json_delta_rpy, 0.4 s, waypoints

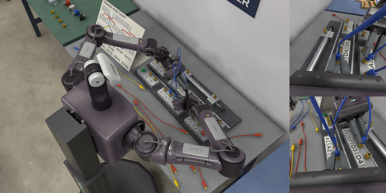R 460 -51 79, 29 74 -61, 93 -35 2, 12. L 556 -28 79, 1 -82 -58, -100 0 -2, 12. Base. Camera -275 -603 1333, 40 44 -80, 70 -71 -4

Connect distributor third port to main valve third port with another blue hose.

{"right": {"position": {"x": -0.6, "y": 0.0, "z": 2.4}, "rotation": {"roll": 0.2, "pitch": -0.3, "yaw": 0.0}, "grip": 0.24}, "left": {"position": {"x": -0.4, "y": 0.0, "z": 2.3}, "rotation": {"roll": -0.5, "pitch": -0.1, "yaw": 0.0}, "grip": 0.23}, "base": {"forward": 0.1, "left": 0.0, "turn_left": 0.0}}
